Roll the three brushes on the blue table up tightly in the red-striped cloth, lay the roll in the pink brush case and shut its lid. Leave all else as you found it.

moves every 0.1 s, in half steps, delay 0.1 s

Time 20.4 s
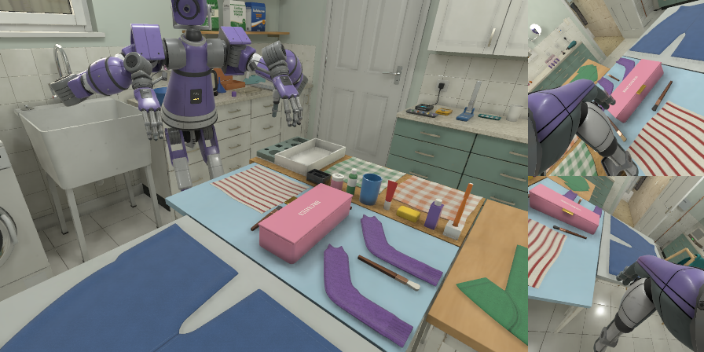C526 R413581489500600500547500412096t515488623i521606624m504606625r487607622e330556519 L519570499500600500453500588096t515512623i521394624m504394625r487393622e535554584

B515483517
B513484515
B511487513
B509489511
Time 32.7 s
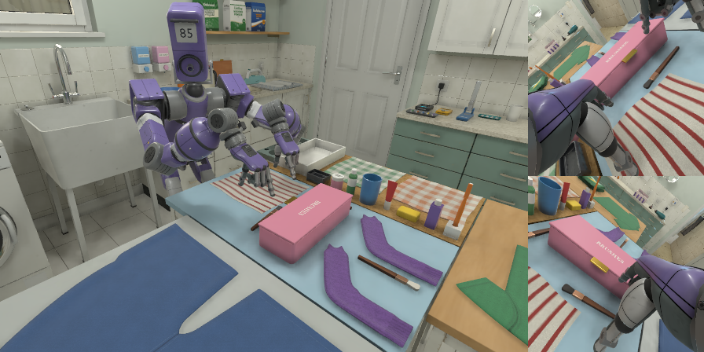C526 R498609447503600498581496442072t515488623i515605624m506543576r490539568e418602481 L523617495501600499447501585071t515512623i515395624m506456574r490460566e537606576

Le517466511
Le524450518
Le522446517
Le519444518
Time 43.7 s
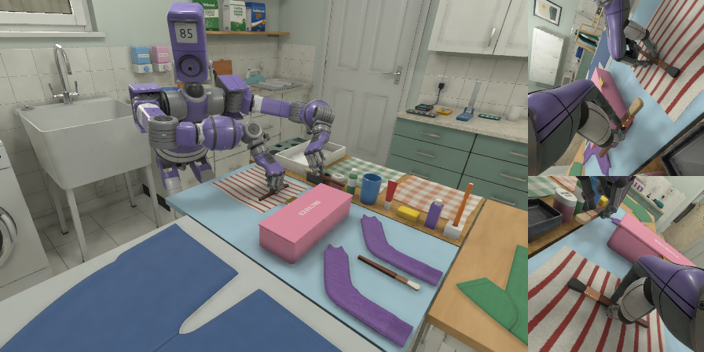C526 R514632486502600498572497431001t515534624i516557626m507544563r490542556e423578479 L554615489532586461568507573002t514465624i516440625m507456567r490459560e545589594

R495488504t500499500i500501500 L474496507500478500500
R493478503t500499500i500502500 L466494508500470500500e502484518
R487466498t500498500i500502500 L457496510500464500500t500495498i501505498
R478458490t500498500i500503500 L455498506500462500500t500493498i501507498m500500499r500499499
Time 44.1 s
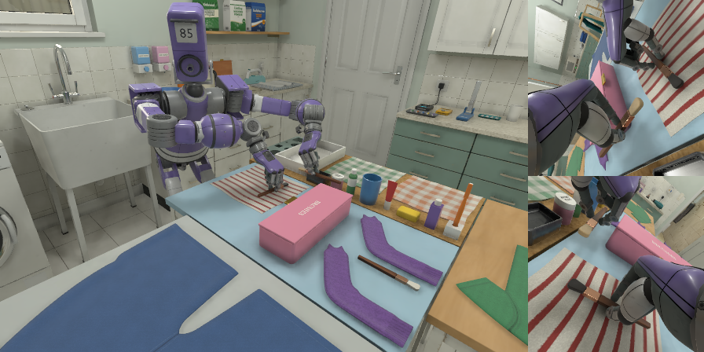C526 R513627486502600498572497431004t515532625i516559626m507544563r490542556e422575478 L547614491540586469553507585002t514465624i516440625m507456567r490459560e545586598

R457460474t500492500i499508500m500501503r500499504 L453504502500460500500t500492498m500499498r500499498
R436468459501500498500i499509500m500499504r500498506e428480471 L455504499500460500500t500491498i501508498m500500497r500499498
R418478450m500499509r500498506e412484470 L456506497499460502500t501490497i502510497m500500497r500499498
R412482445501498498500r500499506e403490473 L456506497499460502500t502489496i502511496m500500498r500499498
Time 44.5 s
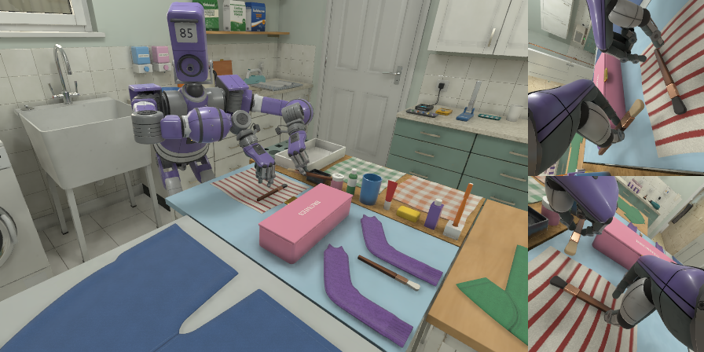C526 R501621479503600498572496431016t515525625i515568626m507543568r490540561e409572473 L538615492547586481527507596001t513464624i516440625m507456564r490457558e545588593

R410482444e396498478 L456506497500460500500
R408484443m500500502r500500503e392498485 L456506497500460500500m500499499
R412484445501500498500m500500502e398496494 L456504497500460500500i501510497
R412484445501500498500e401496501 L456508497500460500500t502491497i501508497
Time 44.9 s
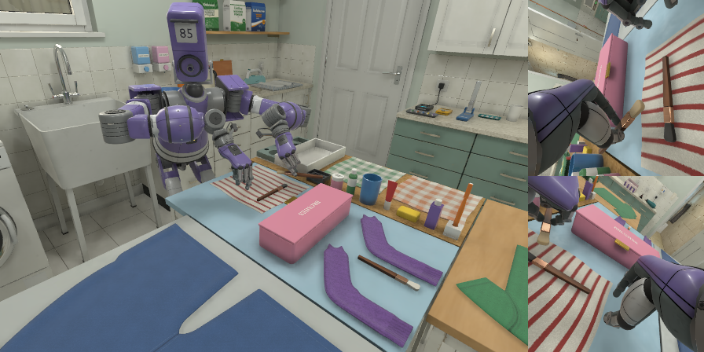C526 R482617467505600499573495432017t515524625i515569626m507543573r490540565e387571470 L529616492550586494499507600001t513464624i516441625m507455563r490457556e543590582

R408484443e399500507 L457510493500460500500t502490497i501509497
R410484444503498499500e402502513 L458510491500460500500t502489497i502510497
R412484445e410500519 L458508491500460500500
R410484444501500498500e408498525 L458510491501460498500t501490497i501509497
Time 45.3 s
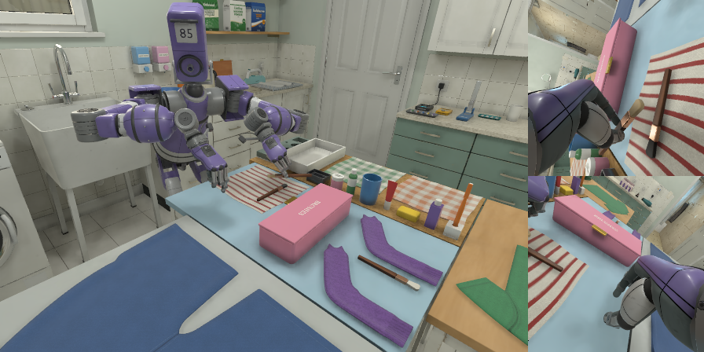C526 R463614456506600500573496432017t515524625i515569626m507543574r490540566e366571472 L521618491549587508470508595001t513464624i516440625m507455563r490457556e537593566

R413484446501500498500 L458510491501460498500t501492498i500508498e460502427
R420486451 L456510490502462501500t501493498i500507498e466466429
R441490462 L458510491502462501500t502496499i501504499m500500501e472422435
R461492476500500500500 L461508490500462500500t502495498i501506498m500501502r500501501e465398438
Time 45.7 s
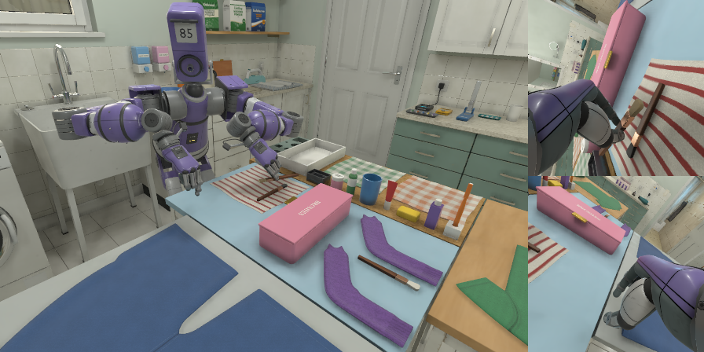C526 R447611446507600500573495432017t515524625i515569626m507543574r490540566e352572477 L511620489545586522445507583002t513464624i516440625m507455563r490457556e530586551

R482496488 L466514494500464500500t501493498i501507498e461418447
R495500497 L472522495500470500500t501492498i501508498e463452458
L483534496499482502500t501490497i501509497m500499499r500500499e473478472
L492540497499492502500t501489497i501510497e484490484
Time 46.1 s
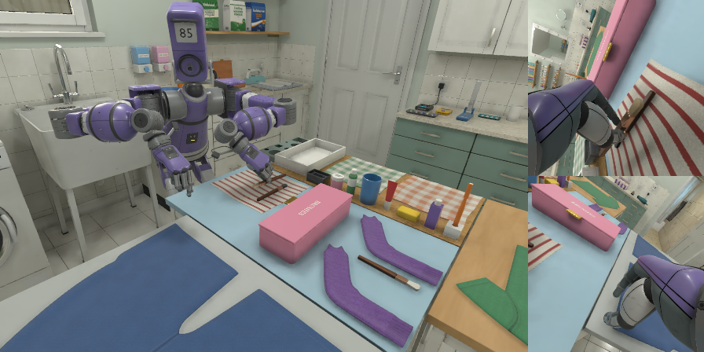C526 R445610444507600501573495432017t515524625i515569626m507543574r490540566e351572478 L506625488540586531429508570001t514464624i516440625m507456564r490458557e523574542

L497536501i502511496r500499499e491498492
L499528502t501493498i501507498e497498498
L500520500t501496499i501504499m500500501r500500501e497494498
L500512500m500501502r500501502e497490498
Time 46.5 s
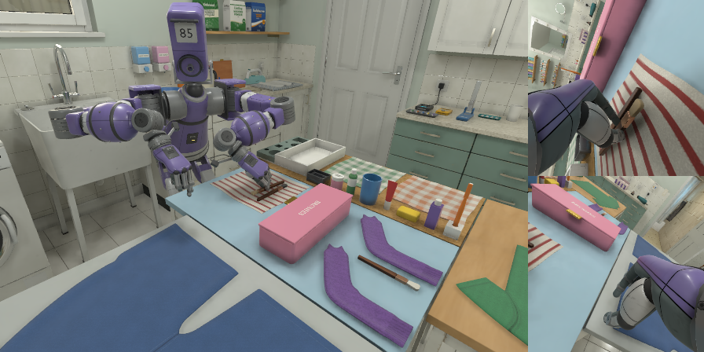C526 R445610444507600500573495432017t515524625i515569626m507543574r490540566e351571478 L505631488539586531428507569002t513465624i516440625m507455563r490457556e522573541

L500506500r500501502
L500502500500500500500m500501502r500501502
hold
hold
Lt501496499i500503499
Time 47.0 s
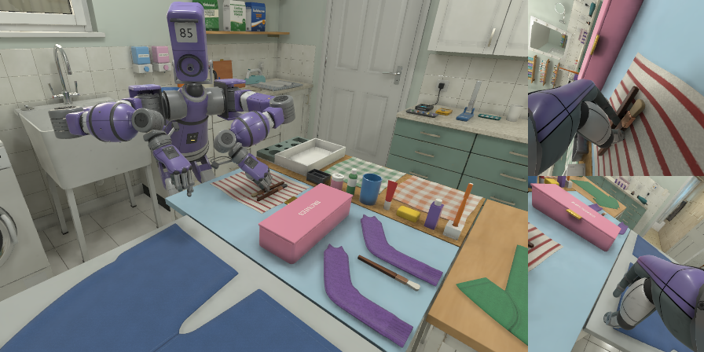C526 R445610444507600501573495432017t515524625i515569626m507543574r490540566e351571478 L505632488539586532428507569002t514465624i516440625m507456566r490458559e521573541

L497498501t500499500i500501500e497486498
L496490502t500501500i500499500e493478496
L495480504t500501500i500499500e496468499
L499466504500502500500t500502500i500498500e498454506
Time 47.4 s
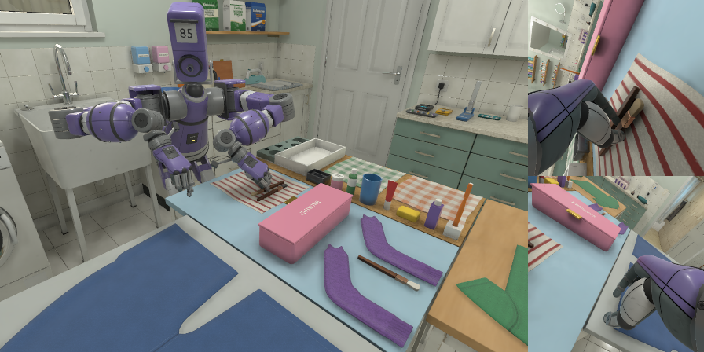C526 R445610444507600501573495432017t515524625i515569626m507543574r490540566e351572478 L505630489539586532428507569004t513466625i516439626m507456566r490458559e521569541

L503450502500504500500t500503500i500498500e499440509
L517442500500510500500t500507500i499495500m500500501r500500501e503430521
L529440500502518501500t501506500m500501503r500501504e516434537
L540440498500526500500t501504500m500502504r500501505e530448552
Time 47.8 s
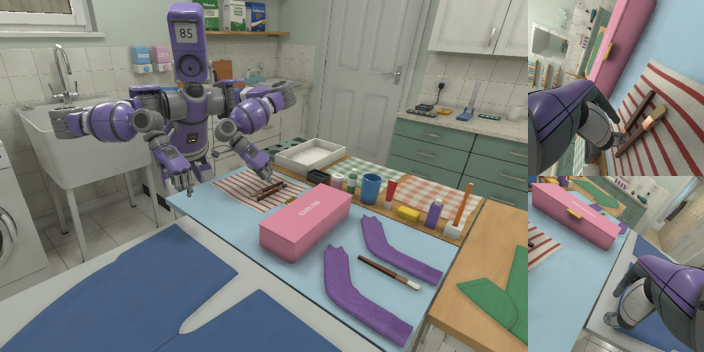C526 R445610444507600501573495432017t515524625i515569626m507543574r490540566e351571478 L508619489542586529434507574011t514472625i515435626m507456567r490459560e522555545

L543450500500528500500t501501500m500502504r500501505
L534464499500522500500m500501503
L523476498500514500500r500500502e521498529
L511488498m499499502e513506513
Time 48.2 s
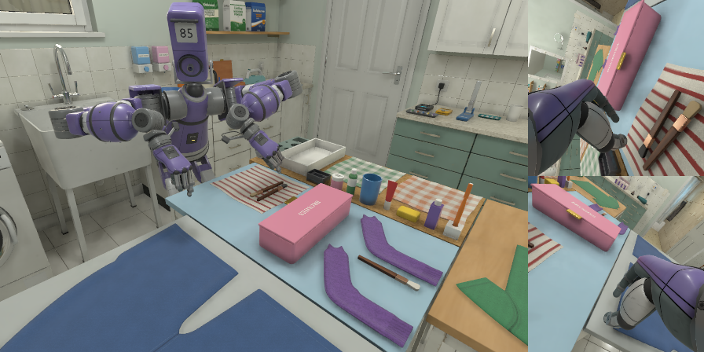C526 R445610444507600501573495432017t515524625i515569626m507543574r490540566e351572478 L515611488546586522446507584012t514473625i515433626m507458571r490460565e528551554

L503498499500502500500
hold
Lm500499502
B500500499
B504500492
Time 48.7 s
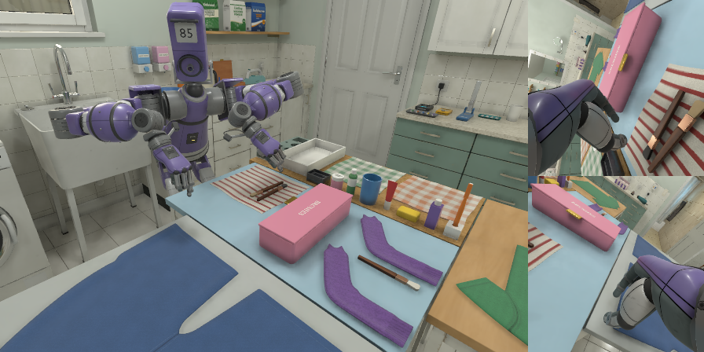C526 R445610444507600500573495432017t515524625i515569626m507543574r490540566e351572478 L515610488546586521447507585013t514473625i515433626m506457574r490459566e528552555

B512499480
L501502498 B521497464
R501502496501500498500 B529495450
B536494438
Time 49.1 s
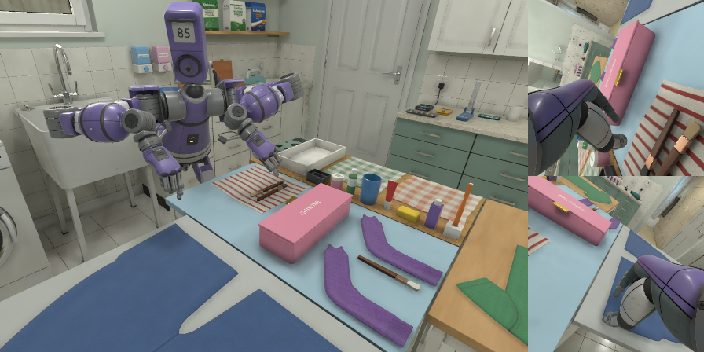C526 R434610435507600500567495426017t515524625i515569626m507543574r490540566e343572477 L509610473548586517455508589013t514473625i515433626m506457574r490459566e527552538

B540494430
B543493424
B544492423
R498502499 B543492424
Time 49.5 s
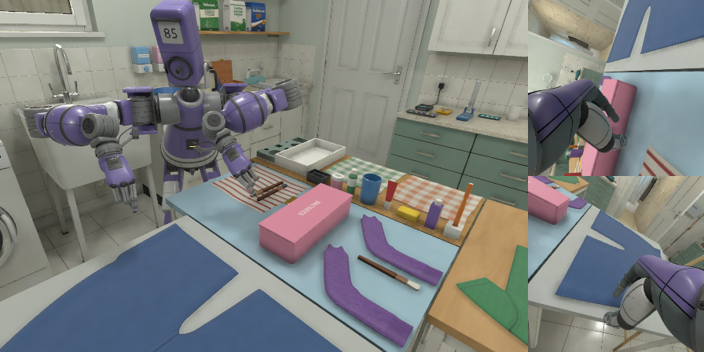C526 R407610418507600498550495414017t515524625i515569626m507543574r490540566e327572479 L488610440550586507474507596013t514473625i515433626m506457574r490459566e519552499

B540493429
B534495438
B528496450
B521497463
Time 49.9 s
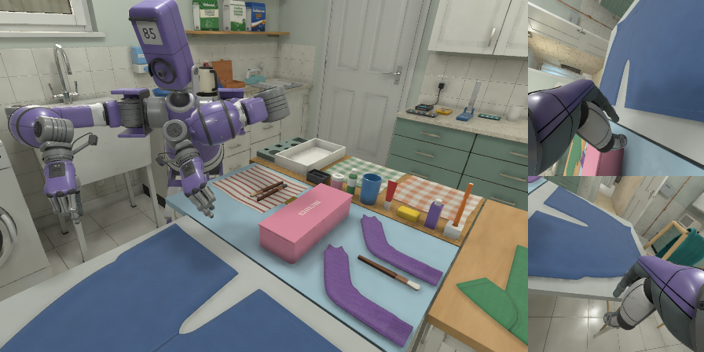C526 R380611408507600497533495406017t515524625i515569626m507543574r490540566e312572483 L463611414551586498493507599013t514473625i515433626m506457574r490459566e506552467

B513498477
hold
hold
hold
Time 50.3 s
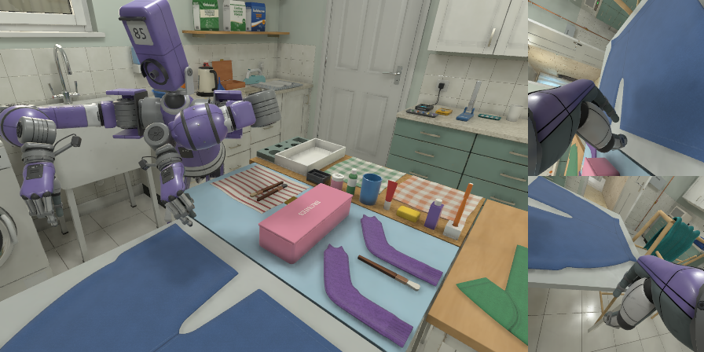C526 R374610407507600497529495405017t515524625i515569626m507543574r490540566e309572484 L457610410550586495497507600013t514473625i515433626m506457574r490459566e502552461

hold
hold
hold
hold
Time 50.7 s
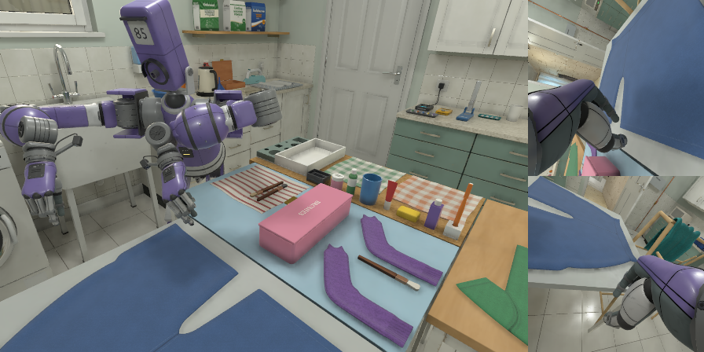C526 R374610407507600497529495405017t515524625i515569626m507543574r490540566e309572484 L457610410550586495497507600013t514473625i515433626m506457574r490459566e502552461

L516500498500504500500
L537500496500506500500
L566498492501512498500
L592496489499518497500e583502552
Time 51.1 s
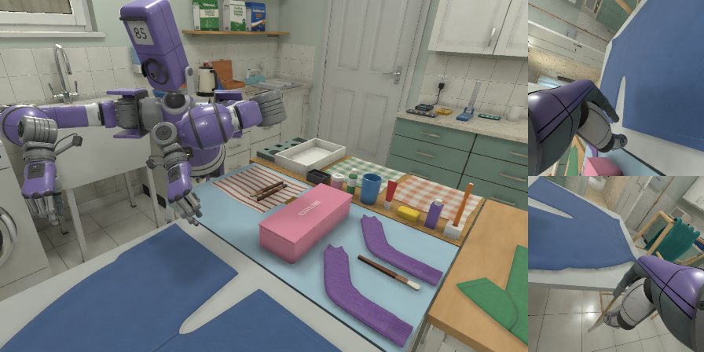C526 R374610407507600497529495405017t515524625i515569626m507543574r490540566e309572484 L464610409550586493501507600013t514473625i515433626m506457574r490459566e509553464

L611496486499520497500
L614496485501522498500
L614498485502522497500
L611498486501522496500
